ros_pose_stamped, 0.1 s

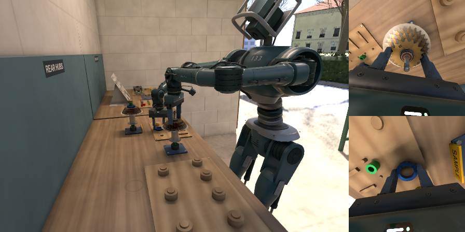R 506 -294 12, 1 0 -100, 96 -26 1, 45. L 472 -19 152, 0 0 -100, 66 75 0, 72. Base. Camera 682 866 453, -22 -93 -30, -97 24 -2
right_pose: {position: {x: 0.5065, y: -0.2945, z: 0.0122}, orientation: {x: 0.795, y: 0.607, z: 0.003, w: 0.001}}
right_gripper: {position: 0.0455}
left_pose: {position: {x: 0.4720, y: -0.0185, z: 0.1524}, orientation: {x: 0.351, y: 0.936, z: -0.001, w: 0.002}}
left_gripper: {position: 0.0722}
base: {forward: 0.0000, left: 0.0000, turn_left: 0.000}

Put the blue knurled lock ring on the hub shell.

right_pose: {position: {x: 0.5065, y: -0.2935, z: 0.0362}, orientation: {x: 0.792, y: 0.610, z: 0.003, w: 0.001}}
right_gripper: {position: 0.0361}
left_pose: {position: {x: 0.4720, y: -0.0186, z: 0.1534}, orientation: {x: 0.352, y: 0.936, z: -0.001, w: 0.001}}
left_gripper: {position: 0.0872}
